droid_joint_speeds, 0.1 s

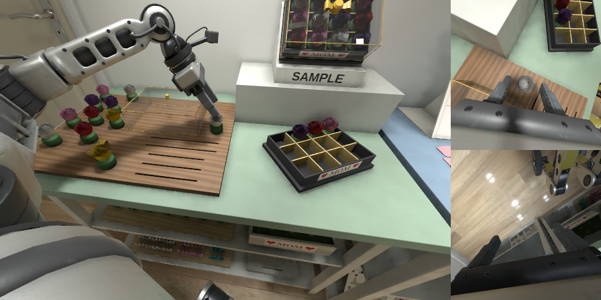R joints 132 105 -104 141 -75 114 -139, 221 -360 93, 0 0 -100, 0 100 0, 110. L joints 78 73 -63 101 -78 78 -25, 471 309 103, 30 -40 -87, -80 -60 0, 60. Torso joints 226. Base. Head 32 42. Camera 110 44 345, 62 39 -68, 53 -85 0

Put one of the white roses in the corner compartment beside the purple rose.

[0.00, 0.01, 0.00, 0.00, 0.00, 0.00, 0.00, 0.00, -0.18, 0.05, -0.06, 0.06, -0.02, -0.20, -0.15, 0.45, 0.000, 0.000, 0.000, 0.00, 0.00, 0.00]
